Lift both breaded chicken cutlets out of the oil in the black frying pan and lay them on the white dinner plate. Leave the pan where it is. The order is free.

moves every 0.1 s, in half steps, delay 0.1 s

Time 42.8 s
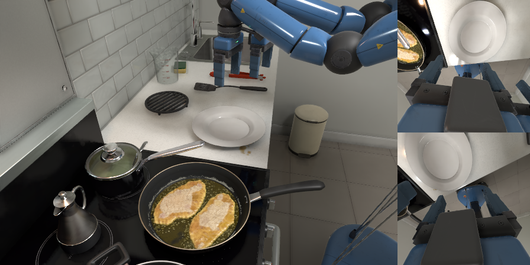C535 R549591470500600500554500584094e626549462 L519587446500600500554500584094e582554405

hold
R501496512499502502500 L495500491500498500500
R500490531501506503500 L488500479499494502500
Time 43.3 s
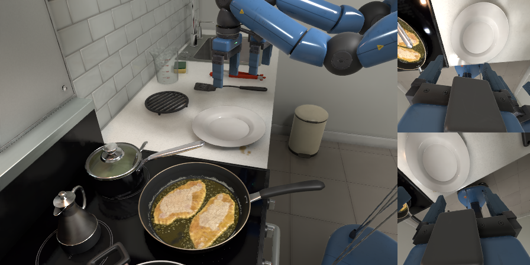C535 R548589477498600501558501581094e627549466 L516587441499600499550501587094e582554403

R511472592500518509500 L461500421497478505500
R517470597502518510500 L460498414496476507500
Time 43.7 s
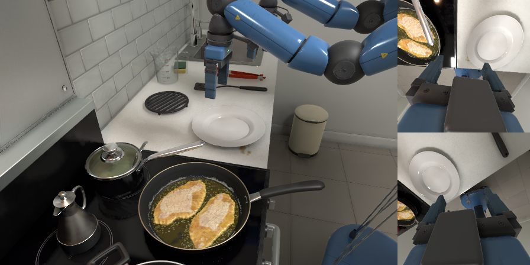C535 R552583498491600503568504573094e630551476 L507587422494600497533505594094e579556394

R523476571503514508500 L456500407496474507500
R517484551502510505500 L455500409496474507500
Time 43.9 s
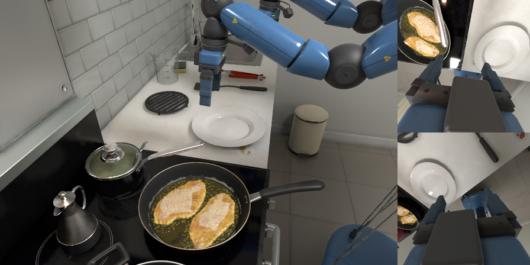C535 R555580508487599504573507568094e632552480 L501587410491599494521508598094e577556389

R511492528 L455498409496474507500
R502496510502502501500 L455498409495474506500
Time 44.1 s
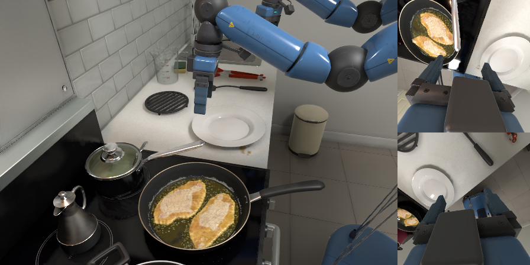C535 R556579510487599504574507567094e633552482 L496587399490599492510509599094e575556385

L455498406494474508500
L456500407496474509500
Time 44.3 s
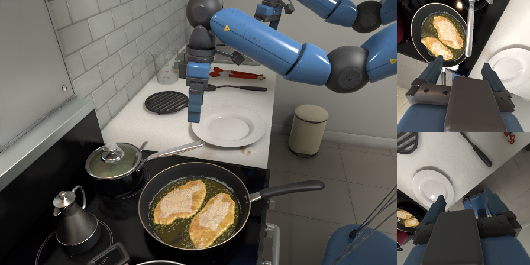C535 R556579510486599505574507567094e633552481 L490587389488599489500512599094e572554381

L458514413496472507500
R503500499 L461532421496470507500
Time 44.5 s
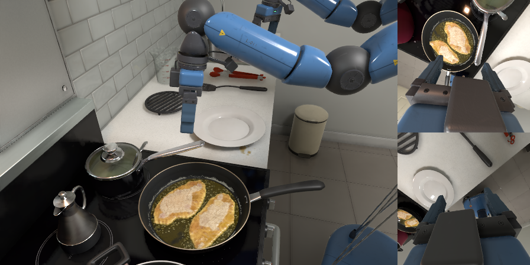C535 R556579510487599505574507567094e633552481 L487588382487598487492512599094e570552377

L469554436496472509500
L478568454496476509500
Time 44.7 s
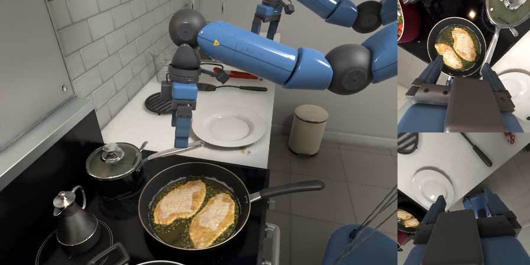C535 R556579510487599505574507567094e633552481 L483594374486598484480513597094e569551374

L487564471497482505500
L493548483498488504500
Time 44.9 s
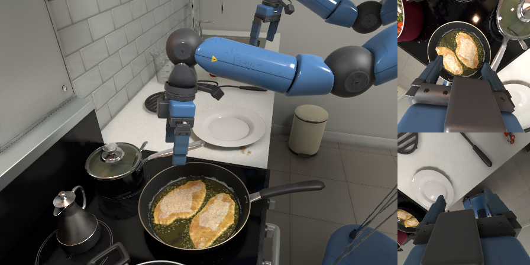C535 R556579510487599505574507567094e633552481 L481603370485597481472514595094e569551372

L495526491498492504500
L499508497
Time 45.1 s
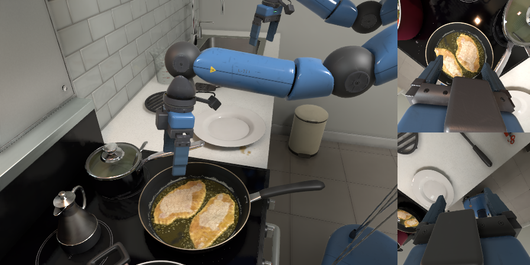C535 R556579510487599505574507567094e633552481 L481605369485597480469514594094e569551372

L502500501
hold
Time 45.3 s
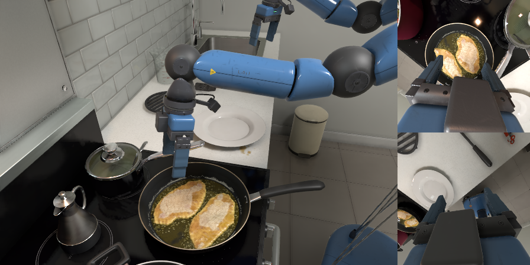C535 R556579510487599505574507567094e633552481 L481605369484597480469514594094e569551372

hold
hold
R500500500 L500502500
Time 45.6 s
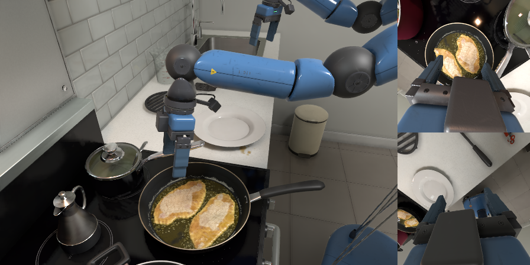C535 R556579510487599505574507567094e633552481 L481605369484597480469514594094e569552372

R500508500e499508502 L500510500e500510500
R500524500e499522502 L500522500e500526500
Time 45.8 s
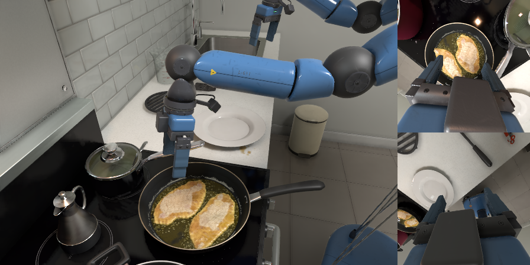C535 R556580510487599505574507567094e633553481 L481606369484597480469514594094e569552372

R500538500e500536500 L502536501e500538500
R500548500e502542501 L500548500e500540500
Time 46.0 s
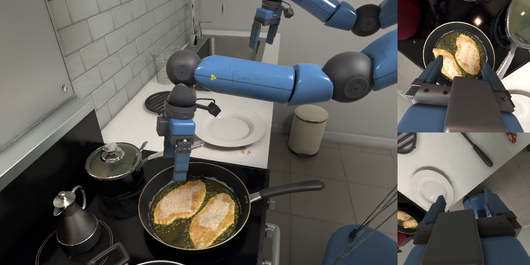C535 R556586510487599505574507567094e633557481 L481612369484597480469514594094e569556372

R500548500e502542501 L500548500e500540500
R500542500e500540500 L500542500e500540500
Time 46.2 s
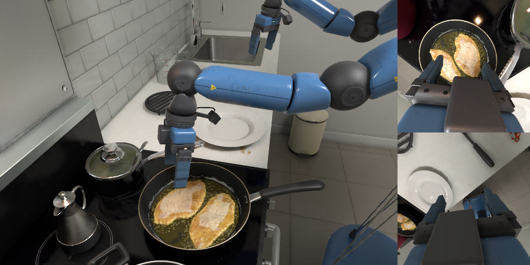C535 R556590510487599505574506567094e633562481 L481616369485597480469514594094e569561372

R503536499e500538500 L500538500e500540500
R503536499e500538500 L500536500e500540500
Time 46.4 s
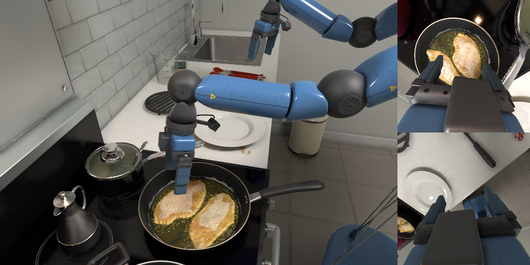C535 R556595510487599505574506567094e633566481 L481621369485597480469514594094e569565372

R502538501e499538502 L501536498e500540500
R500538500e499536502 L501536498e500540500
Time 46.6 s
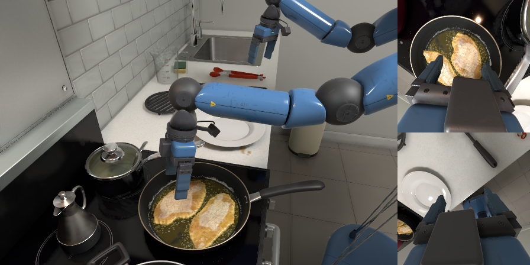C535 R556599510487599505574507567094e633571481 L481625369484597480469514594094e569570372

R500532500e497536501 L500534500e500538500
R500522500e495530502 L500524500e500536500
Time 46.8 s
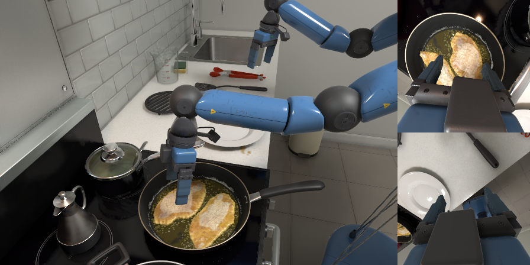C535 R556603510487599505574507567094e633575481 L481629369485597480469514594094e569574372

hold
L502498501
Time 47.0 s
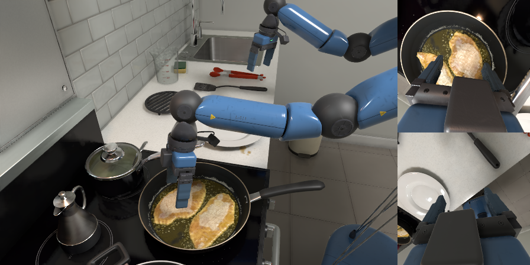C535 R556604510487599505574506567094e633577481 L481630369484597480469514594094e569577372

R503498499500500500500
hold
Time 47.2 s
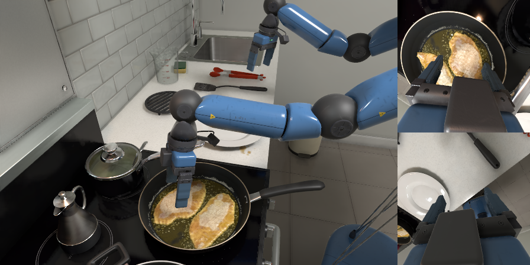C535 R556604510487599505574506567094e633577481 L481630369484597480469514594094e569576372

hold
L500502500
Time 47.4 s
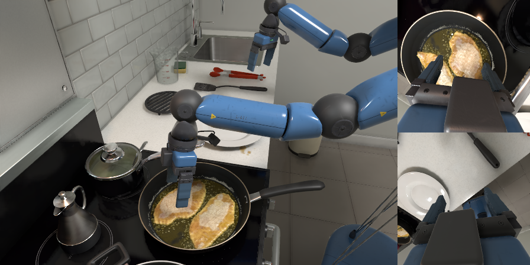C535 R556604510487599505574506567094e633577481 L481630369484597480469514594094e569576372

L499504502500496500500
L497506505500494500500
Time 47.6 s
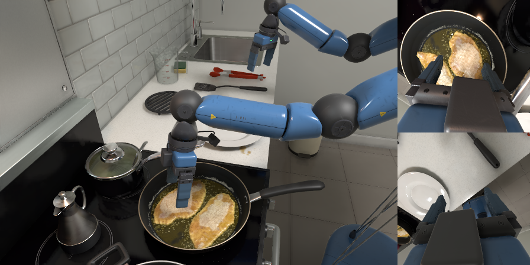C535 R556604510487599505574506567094e633577481 L481631369485597480467514593094e569576372

L498506508500492500500
L499506506501492498500
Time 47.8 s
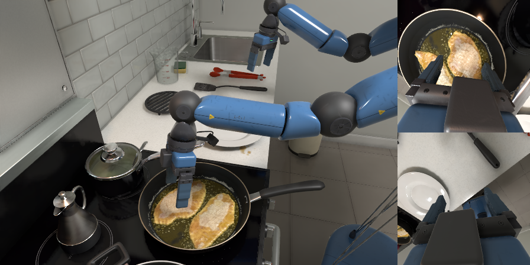C535 R556604510487599505574506567094e633577481 L480631370485597480465514593094e568575373

L499508506501494498500
L499508506500494500500
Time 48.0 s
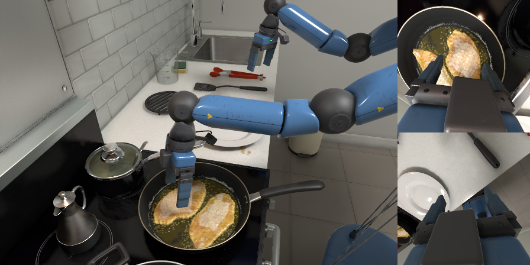C535 R556604510487599505574506567094e633577481 L480633371487597480463514592094e567573373

L497506505500492500500
L497508505500492500500
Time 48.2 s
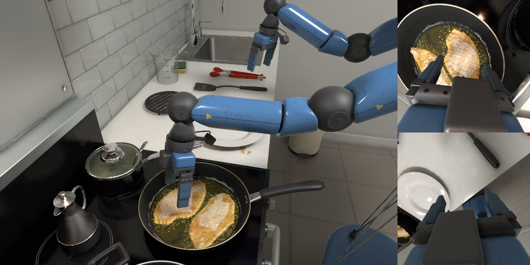C535 R556604510487599505574506567094e633577481 L480633372488597479460514590094e567571374

L499508506500492500500
L499506506501494498500
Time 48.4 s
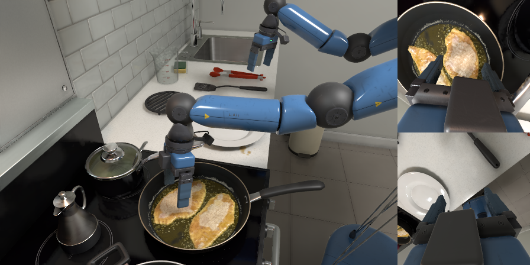C535 R556604510487599505574506567094e633577481 L480634372488597479457514589094e566570374

L500506504500496500500
L501510503500496500500
